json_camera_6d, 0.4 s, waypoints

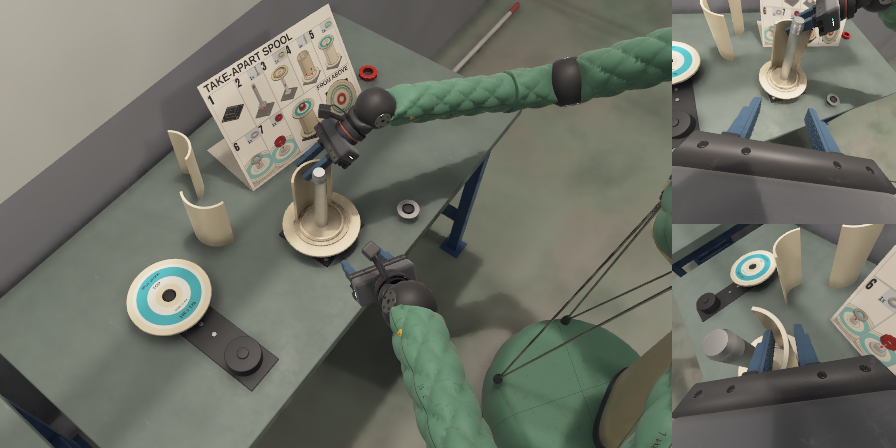R -69 -123 1351, -73 59 33, -40 -77 49, 28. L 53 70 1150, -31 -31 90, 92 -33 21, 62. Camera 1258, -1 -54 -84
{"right": {"position": [-0.069, -0.123, 1.351], "rotation": [-0.550, -0.222, -0.805, -0.405, -0.773, 0.489], "gripper": 0.028}, "left": {"position": [0.053, 0.070, 1.150], "rotation": [-0.230, -0.892, -0.388, 0.921, -0.328, 0.209], "gripper": 0.062}}

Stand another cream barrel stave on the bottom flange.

{"right": {"position": [-0.068, -0.133, 1.336], "rotation": [-0.549, -0.223, -0.805, -0.405, -0.772, 0.490], "gripper": 0.028}, "left": {"position": [0.036, 0.063, 1.156], "rotation": [-0.254, -0.883, -0.394, 0.903, -0.362, 0.229], "gripper": 0.058}}
